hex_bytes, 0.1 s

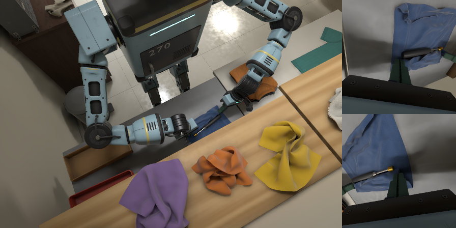R 34 1009 303, 23 97 12, -85 26 -45, 2. L 202 1019 422, -44 87 -22, -77 -49 -41, 2. Base. Camera 1045, -5 93 37, 100 6 0

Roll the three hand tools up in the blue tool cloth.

8007FA7F0800800800F8A8078077E08428027FFF88800800800
